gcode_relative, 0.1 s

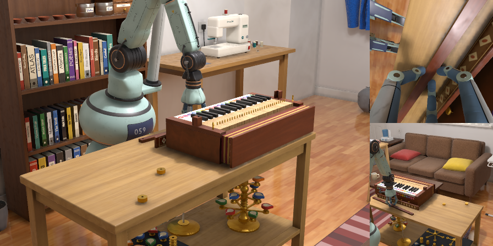R 305 28 17, 0 0 -100, 99 -11 0, 26, tips 0 -22 146, 18 11 147, -17 11 146. Base. Camera 1544 -1339 602, -65 70 -30, 73 68 -1

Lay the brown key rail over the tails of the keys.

G91 G1 X0.0 Y0.0 Z4.3 A0.0 B0.0 C0.0 S11.0
